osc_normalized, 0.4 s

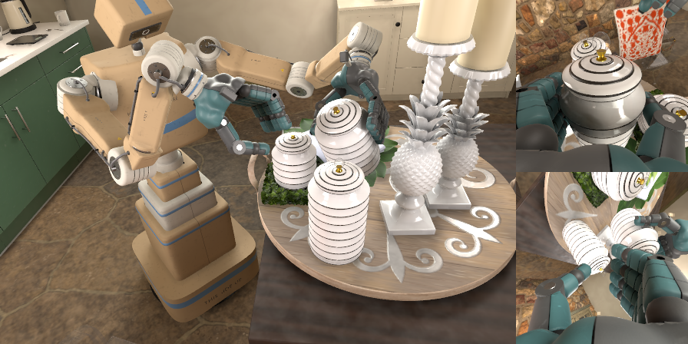R 682 38 366, 42 58 -70, -24 81 54, 36, tips 0 -35 181, 43 27 184, 14 27 184, -14 27 184, -43 27 184. L 715 267 295, 41 -69 -59, -91 -39 -17, 136, tips 0 83 180, 43 -79 183, 14 -79 183, -14 -79 183, -43 -78 183. Camera 1268 -374 802, -67 43 -60, 60 79 -10

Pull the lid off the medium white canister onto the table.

[0.024, 0.483, 0.278, 0.112, 0.032, 0.054, 0.73, 0.000, 0.041, -0.009, 0.000, -0.011, -0.002, 0.000, -0.011, -0.002, 0.000, -0.011, -0.002, 0.000, -0.011, -0.002, 0.000, -0.002, -0.004, 0.012, 0.007, -0.005, -0.54, 0.000, 0.000, 0.000, 0.000, 0.000, 0.000, 0.000, 0.000, 0.000, 0.000, 0.000, 0.000, 0.000, 0.000, 0.000]
